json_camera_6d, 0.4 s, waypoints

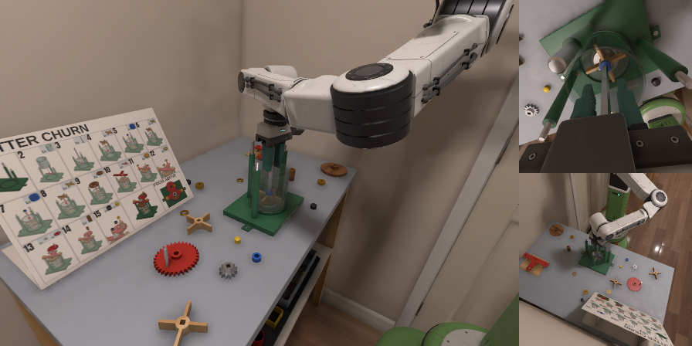R 36 -25 741, -6 89 46, 72 -28 63, 31. Base. Camera 472, 6 -88 -46
{"arm": {"position": [0.036, -0.025, 0.741], "rotation": [-0.689, -0.369, 0.624, 0.722, -0.280, 0.632], "gripper": 0.031}, "base": [0.000, 0.000, 0.000]}

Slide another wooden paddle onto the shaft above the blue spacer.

{"arm": {"position": [0.028, -0.093, 0.699], "rotation": [-0.689, -0.369, 0.624, 0.722, -0.277, 0.634], "gripper": 0.052}, "base": [0.000, -0.001, 0.000]}
